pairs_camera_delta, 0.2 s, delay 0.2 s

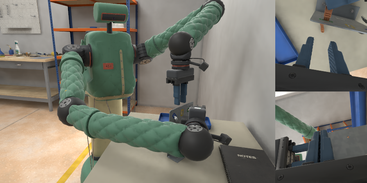R 208 74 670, 30 -27 92, -1 96 29, 1. L 162 34 716, 4 97 23, -74 18 -65, 28. Camera 409, 0 -96 -28

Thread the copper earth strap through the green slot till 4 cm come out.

R: position x=+9 y=+19 z=-4 rotation rx=+0.0 ry=+0.0 rz=+0.1 grip=-1 | L: position x=-12 y=-14 z=+10 rotation rx=+0.0 ry=+0.1 rz=+0.0
